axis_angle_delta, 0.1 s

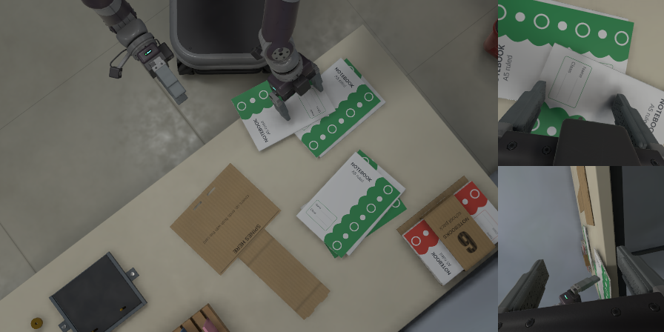R 501 -89 60, 80 59 -11, -8 -6 -99, 94. L 510 194 27, 34 29 -89, 65 -76 0, 94. Base. Camera 812 63 1362, -11 0 -99, 2 100 0

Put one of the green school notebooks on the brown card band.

right position: 0.0 0.0 0.1; rotation: -0.36 0.82 0.44 0.1; gripper: 5.4
left position: 0.1 -2.4 -0.6; rotation: -0.37 0.46 0.81 1.2; gripper: 9.4
base: 0.0 0.0 0.0
